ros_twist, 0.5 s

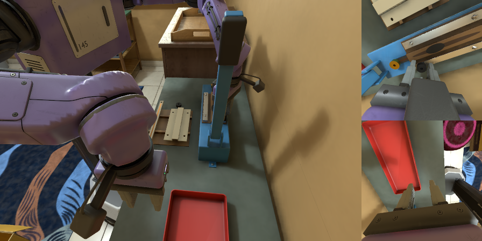R 487 -338 185, 0 0 -100, -96 -28 0, 40. L 545 52 103, 0 0 -100, 27 96 0, 32. Base. Camera 624 -451 524, -32 67 -67, 91 40 -4

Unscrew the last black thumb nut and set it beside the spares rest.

right_twist: {linear: {x: 0.000, y: 0.000, z: 0.000}, angular: {x: 0.00, y: 0.00, z: 0.00}}
right_gripper: {position: 0.040}
left_twist: {linear: {x: 0.001, y: -0.001, z: 0.000}, angular: {x: -0.01, y: 0.00, z: -0.45}}
left_gripper: {position: 0.019}
cmd_vel: {linear: {x: 0.000, y: 0.000}, angular: {z: 0.000}}
